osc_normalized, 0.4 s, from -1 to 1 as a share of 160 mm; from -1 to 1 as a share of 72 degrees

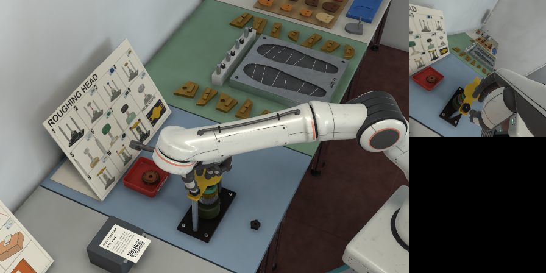R 526 381 240, -1 0 -100, 30 -95 0, 33, tips 21 40 176, 34 95 178, 9 94 177, -14 57 93, -30 55 84. Base. Camera -92 1006 1350, 47 -49 -73, -72 -69 0

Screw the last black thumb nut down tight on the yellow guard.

[-0.169, -0.198, 0.070, 0.001, -0.002, 0.425, 0.53, 0.002, 0.004, -0.001, -0.001, -0.009, -0.001, 0.000, 0.003, -0.001, -0.002, -0.001, 0.007, 0.004, 0.000, 0.002, 0.000, 0.000, 0.000]
